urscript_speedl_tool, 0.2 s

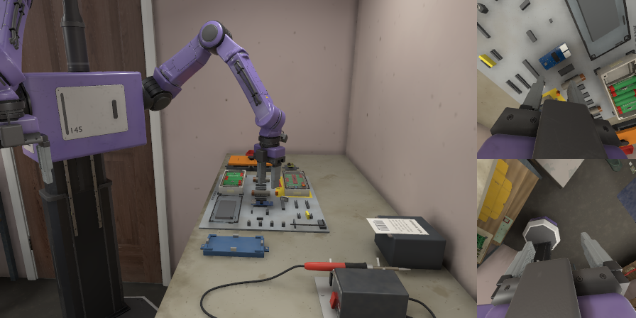R -418 210 588, 0 100 0, -70 0 -72, 94. L 95 364 1018, -1 100 1, -67 -1 74, 48. Base. Camera 439, 0 27 96, 100 1 0

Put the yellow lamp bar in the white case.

speedl(in_tool([0.000, 0.000, 0.000, 0.00, 0.00, 0.00]), a=5) # right
rq_move(0) # right
speedl(in_tool([-0.023, -0.220, 0.001, 0.01, -0.01, 0.97]), a=5) # left
rq_move(132) # left
set_base([0.000, 0.000, 0.00])
